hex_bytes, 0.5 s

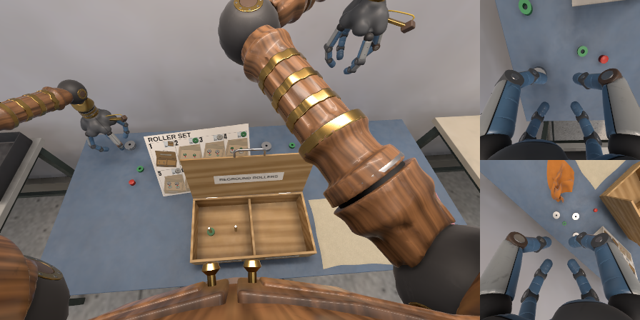R 345 420 631, 0 100 0, -100 0 -7, 54, tips 0 -37 179, 37 0 179, 0 37 179, -37 0 179. L -571 778 565, 1 100 -1, 75 -2 -66, 76, tips 0 48 179, 48 0 179, 0 -48 179, -47 0 179. Base. Camera 923, 0 86 52, 100 0 0

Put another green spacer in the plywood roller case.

800800800800800800B8D8008008008008008008008008008008008009FB578A2D8008008009C4800800800800800800800800800800800800800800800
